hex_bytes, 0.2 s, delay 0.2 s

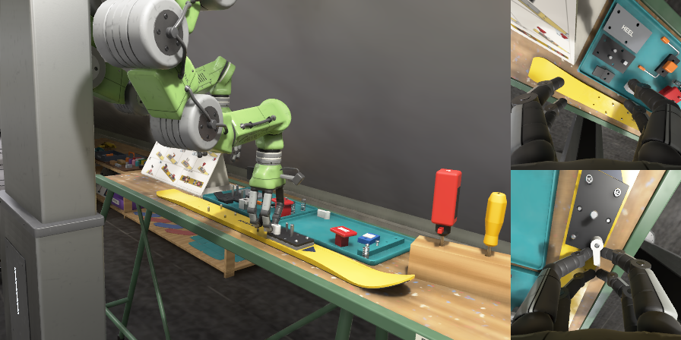R 38 344 1032, 0 100 0, -45 0 -89, 9, tips 19 -11 147, 18 14 147, -18 7 146, -18 -8 146. L -105 239 1378, 0 100 0, 94 0 -33, 94, tips 18 55 147, 18 -55 147, -18 -55 147, -18 55 147. Base. Camera 1249, 1 20 98, 100 -4 0

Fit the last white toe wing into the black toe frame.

82D6F77338117CD838DC18008008008007EE7FA8008158008007EF80080080080080080080040C800800800800800800800800800800800800800800800
